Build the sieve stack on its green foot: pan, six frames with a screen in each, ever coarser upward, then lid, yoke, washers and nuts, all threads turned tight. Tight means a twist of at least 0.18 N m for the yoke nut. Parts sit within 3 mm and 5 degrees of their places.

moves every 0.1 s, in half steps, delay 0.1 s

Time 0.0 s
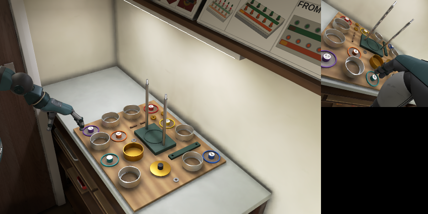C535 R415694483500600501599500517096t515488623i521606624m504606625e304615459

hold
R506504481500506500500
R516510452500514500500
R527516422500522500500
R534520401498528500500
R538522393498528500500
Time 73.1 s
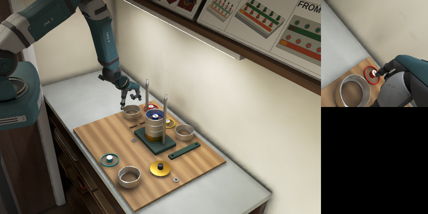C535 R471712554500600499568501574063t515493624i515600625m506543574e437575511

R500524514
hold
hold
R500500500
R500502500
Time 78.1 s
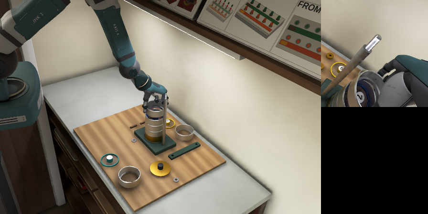C535 R500688511500600500591500542052t515501625i515591625m506545562e444555481

R498514500
R500514500
R500512500
R500506500
hold
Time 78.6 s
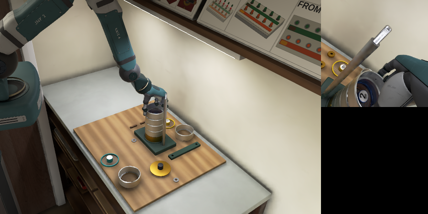C535 R500691512500600500591500542052t515501625i515591625m506545562e445557482

hold
R500502500t501517500i501483500
Rt500506501i500494501
Rt500499500i500501500
Rt500497500i500503500
Rt500496500i500505500
Rt501492499i501511499m500499505
Rt501492499m500499506
Rt500493499i501506499m500500506
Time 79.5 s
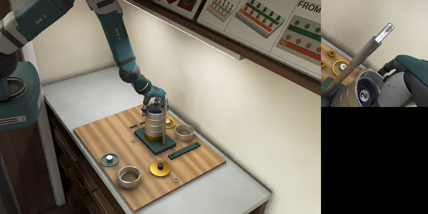C535 R500691512500600500591500542065t515493624i515601625m507545565e445557482

Ri500503499m500500506
Rm500500505
R500494500m500499505
R500470502
R497444506500498500500
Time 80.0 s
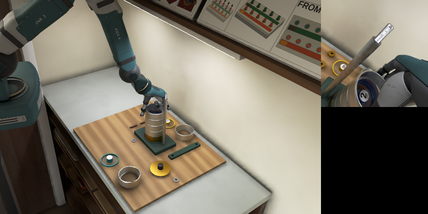C535 R500690512500600500591500542071t515488623i515604624m506544573e444555482

R489430527500494502500
R482434551498488504500
R478448571498484504500
R476468581498482502500
R476496587500482502500
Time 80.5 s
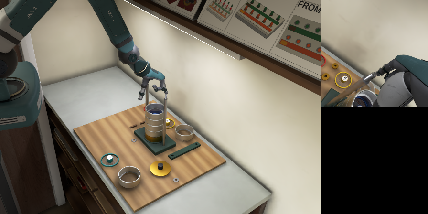C535 R496675523498600499586502550071t515488623i515604624m506544574e434547484

R480522589500484502500
R486550588500484500500
R494568587502486498500
R498578583502488498500
R499582579502488498500
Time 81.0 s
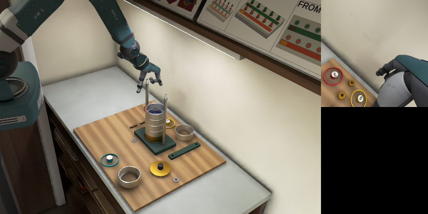C535 R493685546498600499578502562071t515488623i515604624m506544574e438560498

R501584576502490498500
R501586574504490498500
R502586566504492498500
R503584556504494498500
R501574540502496498500
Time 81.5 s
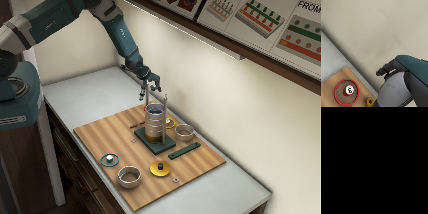C535 R494708565499600499572501569071t515488623i515604624m506544574e442583511

R501556522502498498500
R501530510
R500510502
hold
R500500498500500500500
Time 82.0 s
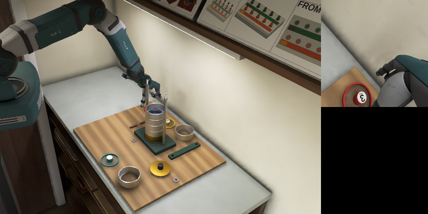C535 R494718569500600500571500570071t515488623i515604624m506544574e443591513

R500500500
hold
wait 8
R500504498t500504501i500497501
R498508498500498498500t500517501i500487501
R500516498t500516501i500487501
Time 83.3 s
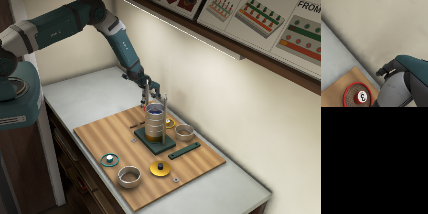C535 R494719569500600500571500571063t515493624i515599626m506544574e443591513

R500522500t500513500i500489500
R500526500t500512500i500490500
R500526500t500514500i500489500
R500520500t500514500i500489500
R500514500i500489500
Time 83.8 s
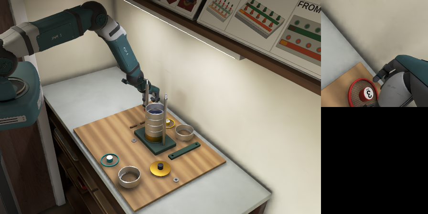C535 R494725569500600500570500571030t515516624i515580626m506544574e444597514

R500508500t500504499i500495499m500500499
Rt500501500i500496500m499500500
Rt500503500i500493499
R500500498t501512498i502484497m500500497
Rt500501500i500498500m501500500
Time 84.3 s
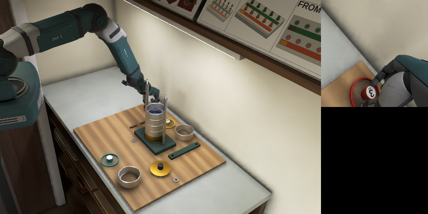C535 R494726569501600500570500571017t515524624i516568625m506543573e444598514

Rt500502501i500499501m500500501
Rt499499501
Rt500508498i500492498m500500499
Rt501516496i501484496m500500497
Rt500504500i499497500m500500501
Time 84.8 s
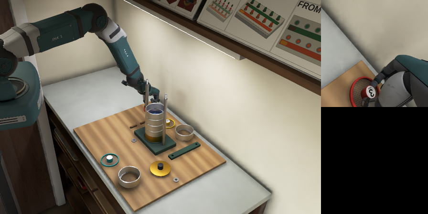C535 R494726569501600500570500571010t515528623i516564624m506543572e444598514

Rt500503500i500498500m500500501
Rt501509498i502492498m500500499
R500496500t502515495i503485495m500500497
R503474494500502500500i502486495m500500497
R506448485t501515496i502484495m500500497
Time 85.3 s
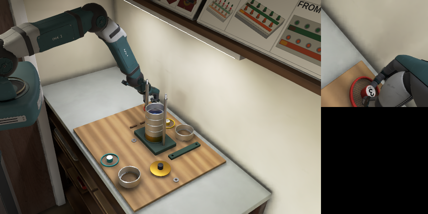C535 R494724569500600500571500571009t515530624i516564625m506543571e444596513

R514424468498506502500t501515496m500500497
R522410451496510502500m500500497
R527408440498510502500m500500497
R528410432496512502500
R530414428496514502500m500500497
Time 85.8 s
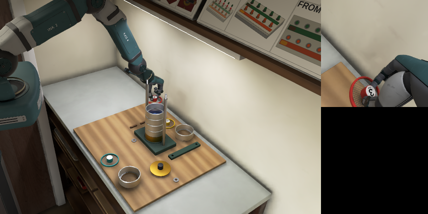C535 R499701556499600499576501565009t515529624i516563625m506543566e444574504

R529418422498514502500
R526424414498516502500
R523430409498516502500m500501498
R516442399500518500500
R506454395500518498500
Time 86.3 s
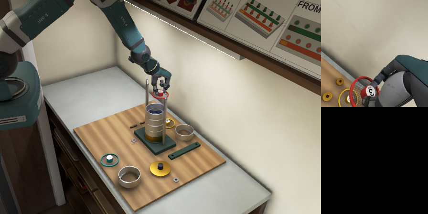C535 R505682533498600499585502553009t515529624i516563625m506544563e441556489

R488472397500516498500
R476488404500514498500
R475508426500512498500
R482520452500508500500
R491518475500504500500
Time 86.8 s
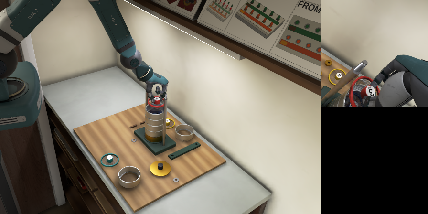C535 R500680513500600500591500542009t515529624i516563625m506544563e439549480

hold
hold
hold
hold
hold
R502500500
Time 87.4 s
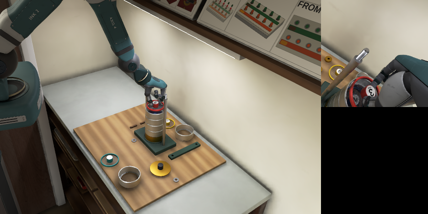C535 R500681511500600500591500542009t515529624i516563625m506544563e439550479

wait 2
R500504498500500498500
R500510498
R500516500502500498500
R500520500
R500528500
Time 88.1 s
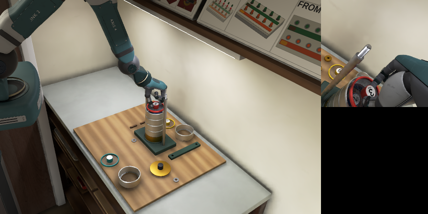C535 R500684511502600501591498542009t515529624i516563625m506544563e441552480

R500530500
R500526500
R500520500
hold
hold
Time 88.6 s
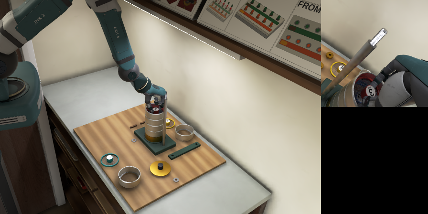C535 R500690511502600501591498542009t515529624i516563625m506544563e445556482

R500500498
hold
Rt500512497i501488497
Rt500504499i500496499
Rt500499500i500501500
Rt501497500i501503500
hold
Rt500498500
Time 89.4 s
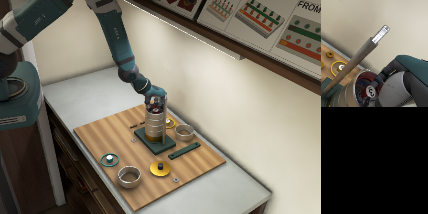C535 R500690511502600501591498542013t515527624i516566625m506544563e445556482

R500496500i500501500m500500501
R500478500i500502500m500499506
R500460500t500499500i499502500
R500468500m500500506
R500486500m500500506
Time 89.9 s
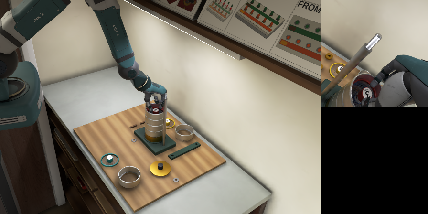C535 R500685511502600501591498542015t515525624i516568625m506543568e442552480

hold
hold
R485492478500502498500t500493500i500507500m500500502
R468484455500506498500t500481500i500519500
R458490435502510496500t500470500i500529500
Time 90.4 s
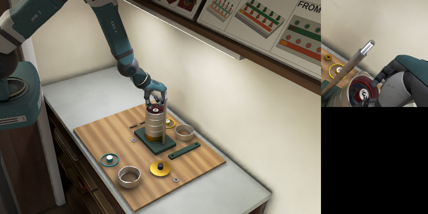C535 R498683508502600500591498541021t515522624i515572625m507543574e440549478

R454502421500512496500t500477501i500525500
R457520412500514498500t500484500
R465532412500518500500
R473542411500520502500
R477548410498522504500
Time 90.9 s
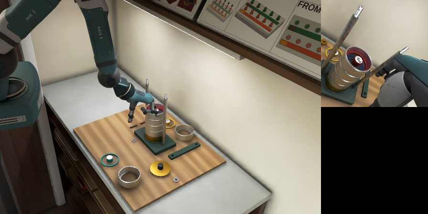C535 R487687487505600501596495528064t515493625i515601625m507543574e443550470

R479552412498522504500
R479554412498522502500
R480554414500524502500
R480556416500524504500
R483558422498522504500
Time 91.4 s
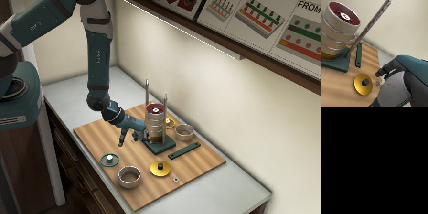C535 R481701465502600500600498507064t515493624i515601625m507543574e455562458

R486560431498520502500
R488554451500514500500
R492544471500508500500
R496524486
hold
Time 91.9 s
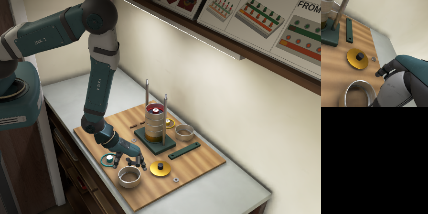C535 R478715452500600500600500494064t515493624i515601625m507543574e462575449

R500500498
hold
hold
R500508500
R500518500
R500530500
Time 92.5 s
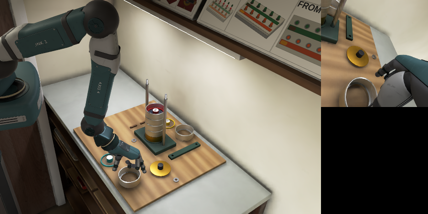C535 R478716452500600500600500494064t515493624i515601625m507543574e463577449

R500538500
R500536500
R500526500
R500512500
hold
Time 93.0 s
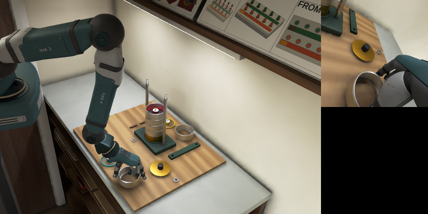C535 R478724452500600500600500494064t515492624i515601625m507543574e466585449

hold
Rt500499500i500490500
Rt500505501i500495501m500500499
Rt500513503i500490502m500500497
Rt500511502i500497501
Rt500507501i500496501m500500497
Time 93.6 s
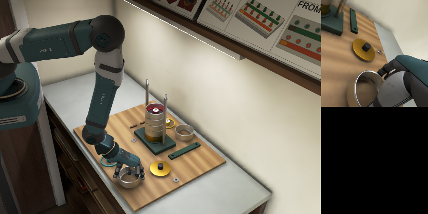C535 R478724452500600500600500494059t515495625i515596626m507543572e466585449

R502496498t500505501
R502482502500498500500i500494501
R501464508500496500500t499505500i500493501m500500499
R505446524500492500500t500506501i501492501m500501498
R511430541500488500500t500508501i500492501
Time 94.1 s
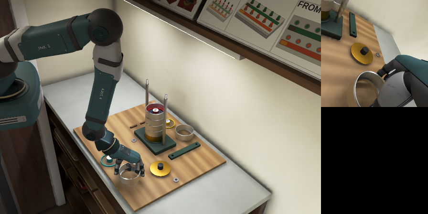C535 R479717454500600500600500497056t515497625i515593627m507544569e463577451

R515422557500484500500t500510501i500492501
R516422567500482500500t500512501i500491501m500500499
R519426572500480500500t500512501i500490501m500500499
R519428574500480500500t501513501i501488501m500500498
R519430576500480500500t501514501i501487501
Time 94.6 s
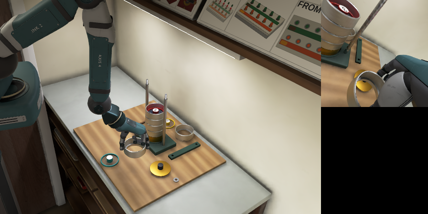C535 R483697471500600499599500514055t515498625i515592627m507544567e450556463

R519430578502482500500t501516501i501486500
R522432580502482500500t501517501i500485500m500500499
R524436582500482500500t501518501i500484500m500500499
R528446585500482500500t501519501i500483501
R533458589500482500500t501520501i501482501m500500499
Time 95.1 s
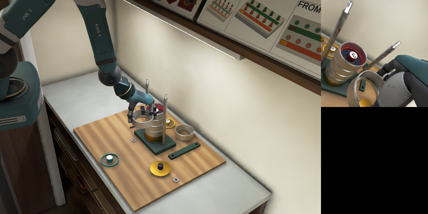C535 R490680492500600500595500531054t515499625i515591626m507544566e436544471

R539472588500484500500t501521501i501480501m500500498
R540488582500486500500
R536504566500490500500t501523501i501478500
R526516545500494500500
R515518526
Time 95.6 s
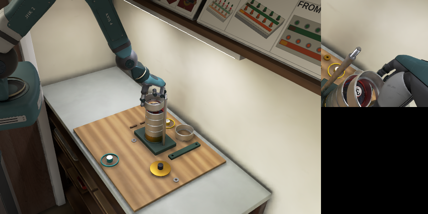C535 R499678510500600499591501542054t515499625i516591627m507544564e438547478

Rt501525501i501478500m500501499
hold
hold
R500500500
R500502500
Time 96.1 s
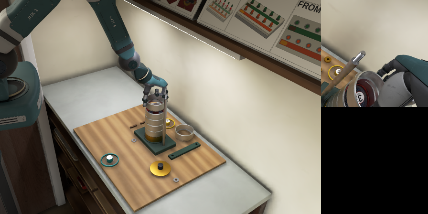C535 R500679511500600500591500542054t515499625i516591627m507545563e439549479

R500502500500498498500
R500504500500496496500
R500504502
R500508502500498498500
R500512500
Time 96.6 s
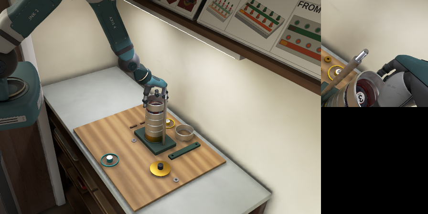C535 R500681512502600499590498544054t515499625i516591627m507545563e439550480

R500514500
R500512500
R500510500
hold
hold
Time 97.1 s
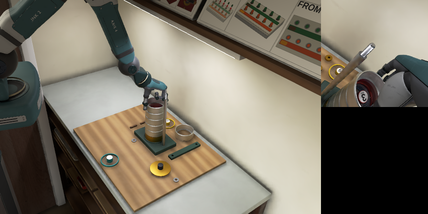C535 R500683512502600499590498544054t515499625i516591627m507545563e441552480

Rt501518501i501483501
Rt500506501i500494501
Rt500499500i500501500
Rt500498500i500503500
Rt500497500i500501501
Rt500493499i500510498m500499505
Rt500491498i500511497m500499506
Rt500492497i500511496m500500506
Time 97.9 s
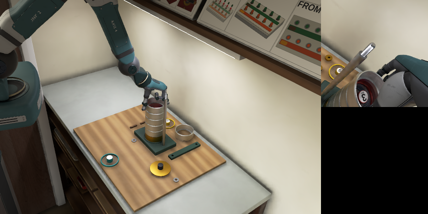C535 R500684512502600499590498544068t515490624i516602625m507544567e441552480

Rt500497499i500505498m500500506
R500496500i500501500m500499505
R500474498t500501501i500499501
R498454496m500500502
R483452480502504500500
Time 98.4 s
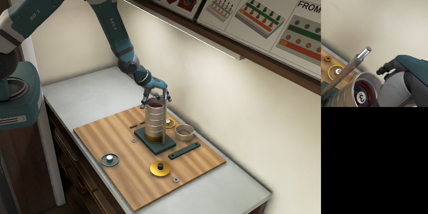C535 R500679511503600499590498544072t515487623i515606624m507543573e438548479

R467464462504508498500
R453484443503510496500
R441504430505512495500
R435524429504514498500
R434540435502512500500
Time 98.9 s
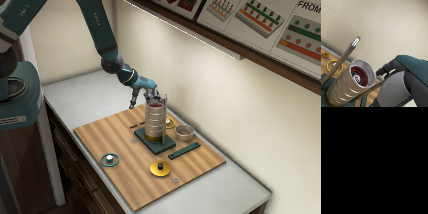C535 R487676497506600503594493535071t515487623i515604624m507544574e433542472

R437558445500510502500
R438568455498506504500
R439576461497504506500
R439578465497504506500
R442580469
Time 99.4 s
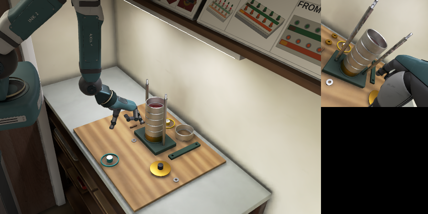C535 R470694485503600502596497529071t515487623i515604624m507544574e446554474

R442580471498502504500
R444580472498502504500
R451576474498502502500
R466562482
R481548490
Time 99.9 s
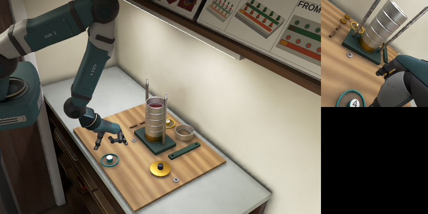C535 R457714479501600500596499527071t515487623i515604624m507544574e461580476

R491526495
R498508498
hold
R500500500
Rt500508502i500493501
R502504500500502502500t500514502i500487501
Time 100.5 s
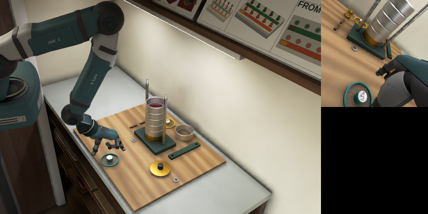C535 R456718478501600500596499527071t515488623i515604624m507544574e463584476

R502508498t500514501i500488500
R502514498t500510500
R502522500i500492499
R500526500t500503498i500487500
R500526500t500510499i500487500
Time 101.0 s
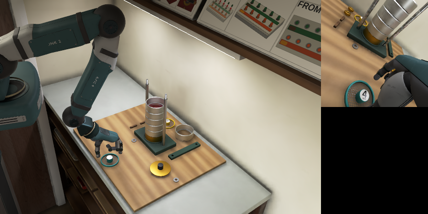C535 R456722478500600500596500526046t515504625i516586625m507544574e464589476

R500522500t500512500i500489500
R500516500t500512500i500495500
R500508500t500501500i500499500
Rt500508499i500491498m500500498
Rt501517497i502482496m500500497
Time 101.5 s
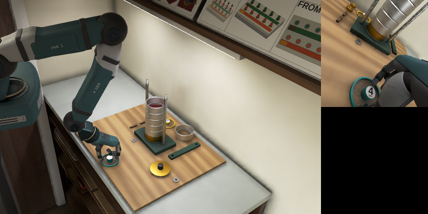C535 R456726478500600500596500526028t515515624i516574625m507544574e465593476

Rt502524495i503476493m500500497
Rt501518496i502484496m500500497
Rt501510498i501491498m500500497
R500496500t501510498i501490498m500500497
R502478502t501512498i501489498m500500497
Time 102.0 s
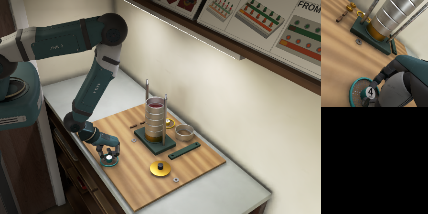C535 R456726478500600500596500526011t515526623i517561623m507544569e465593476

R509454507500498500500i501488497m500500497
R522432515500496500500t501514497i501487496m500500497
R533418524500494500500t502515496i502485495m500500497
R540412531500494500500
R544412535500494500500m500501498
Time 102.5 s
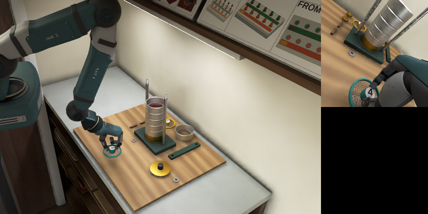C535 R461710482500600500596500529010t515527624i516560624m507544564e456569477

R549414536500494500500
R549414538500494500500
R549416538500494500500
R551416540500494500500
R553420542500494500500
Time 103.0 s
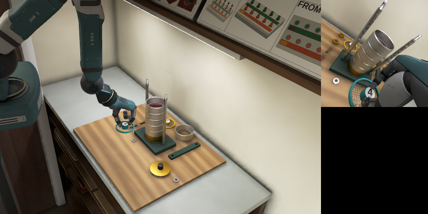C535 R474687492500600500594500535011t515527624i516560625m507545563e437545474

R558426545500494500500
R564440551500494500500
R571454556
R573474556500496500500
R566492550500496500500
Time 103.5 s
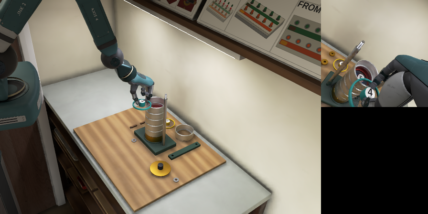C535 R491671505500600500592500539011t515527624i516560625m507545563e430540474

R549512538500496500500
R531522524
R514516512
hold
hold
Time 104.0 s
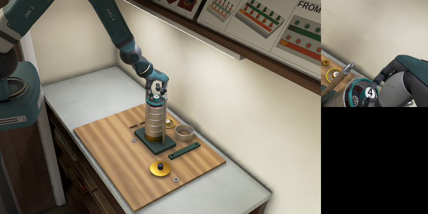C535 R501674512499600500591501541011t515527624i516560625m507545563e435545478

hold
R500502498502502498500
R500504498503502496500
R498506498503502496500
R496506498503502496500
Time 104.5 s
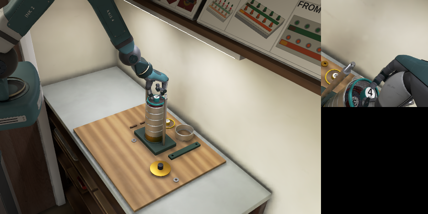C535 R501674512502600502591498541011t515527624i516560625m507545563e436546478

R498512498504502498500
R500520500
R502526500
R500528500
R500526500
